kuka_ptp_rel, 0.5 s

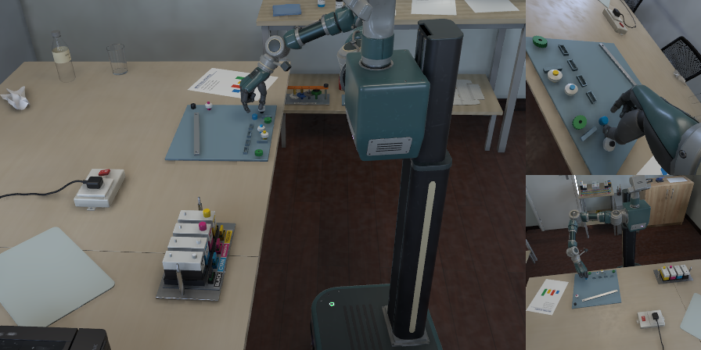R joints 74 109 -98 99 122 -38 -52, 350 -515 800, 0 0 -100, 93 37 0, 17, tips 15 24 125, 15 69 125, 6 43 74, -9 41 66, -21 39 59. Torso joints 604. Base. Camera 335 1285 1768, 0 -82 -57, -100 3 -5

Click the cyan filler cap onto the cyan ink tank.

PTP_REL {A1 -0.11, A2 -0.32, A3 -0.43, A4 -0.11, A5 0.14, A6 0.55, A7 -0.18}
GRIP(17.1)
